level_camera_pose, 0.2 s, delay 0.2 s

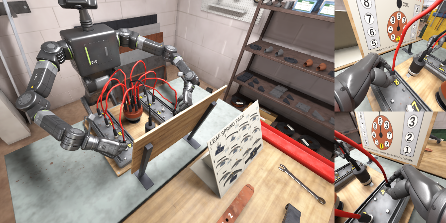R -179 647 453, 36 72 59, 87 -3 -49, 3, tips 17 34 124, 17 58 125, 6 45 63, -10 43 56, -22 42 51. L 76 628 677, -62 72 -30, -37 6 93, 3, tips 18 -34 124, 16 -59 125, 7 -45 62, -10 -43 56, -22 -42 51. Base. Camera 764, 3 68 73, 100 -5 0
R455662363536572559587497451003t500500500i500500500m500500500r500500500l500500500 L519657419438572470463506593003t500500500i500500500m500500500r500500500l500500500 B500500500

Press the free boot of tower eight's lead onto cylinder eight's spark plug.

R455666364534573559587498451000t503533484i506466481r500499500 L519661419438572470463506593000t502466483i508535480
